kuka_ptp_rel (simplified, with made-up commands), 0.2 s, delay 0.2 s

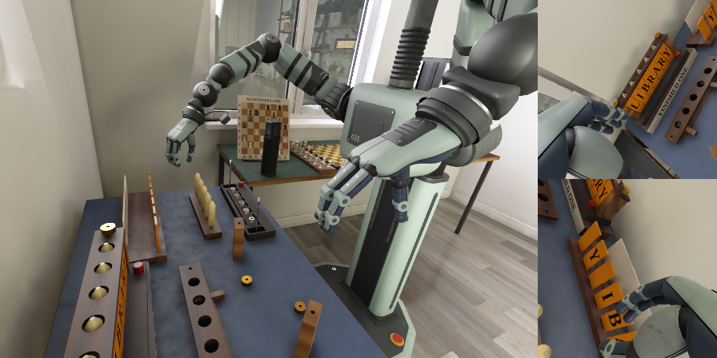R joints 129 34 34 93 23 -12 -56, 593 -206 167, -1 -1 -100, 87 49 -1, 30, tips 13 18 105, 20 60 105, 6 60 105, -8 34 55. L joints 159 0 -48 108 -51 -21 -23, 474 356 309, 1 0 -100, -97 25 -1, 81, tips 13 10 103, 18 -89 104, 3 -89 105, -11 -90 102. Torso joints 580. Base. Camera 698 545 463, -42 -81 -41, -90 42 10

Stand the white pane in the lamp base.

R: PTP_REL {A1 -6.70, A2 -8.61, A3 1.24, A4 -14.92, A5 2.98, A6 -2.57, A7 7.09}
R: GRIP(29.5)
